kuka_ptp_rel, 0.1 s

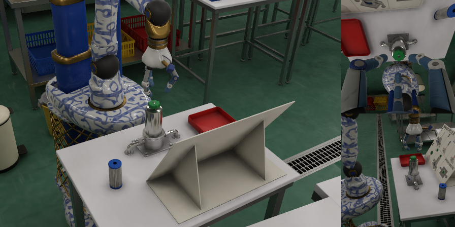R joints 7 3 -5 92 0 85 126, 430 -81 235, -1 0 -100, -75 -66 1, 54, tips 0 -35 146, 30 18 146, -30 17 147. Torso joints 436. Camera 1206 -857 887, -56 61 -56, 72 69 4

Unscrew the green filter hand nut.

PTP_REL {A1 -0.22, A2 -0.34, A3 -0.24, A4 1.84, A5 0.03, A6 -1.49, A7 6.98}
GRIP(50.7)
SET_thumb({thumb_x 0.0, thumb_y 2.6, thumb_z -0.1})
SET_index({index_x -2.3, index_y -1.4, index_z -0.6})
SET_middle({middle_x 3.2, middle_y -1.7, middle_z -0.1})
